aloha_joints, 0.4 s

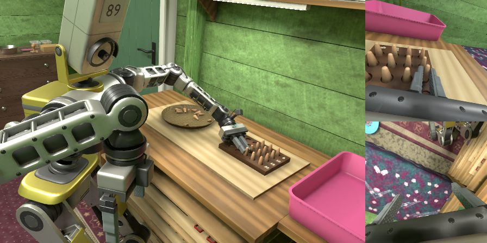R joints 159 75 -131 117 -65 106 -141, 318 -346 254, 0 0 -100, 0 100 0, 110. L joints 80 70 -110 84 8 34 -113, 540 303 55, 61 -72 -34, -76 -65 1, 15. Torso joints 341. Base. Camera 487 -716 636, -18 88 -43, 97 23 6
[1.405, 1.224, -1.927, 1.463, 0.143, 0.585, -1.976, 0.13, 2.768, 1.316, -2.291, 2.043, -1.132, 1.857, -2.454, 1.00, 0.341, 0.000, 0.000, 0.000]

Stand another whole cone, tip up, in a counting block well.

[1.382, 1.215, -1.915, 1.451, 0.155, 0.587, -2.000, 0.22, 2.768, 1.316, -2.291, 2.043, -1.132, 1.857, -2.454, 1.00, 0.341, 0.000, 0.000, 0.000]
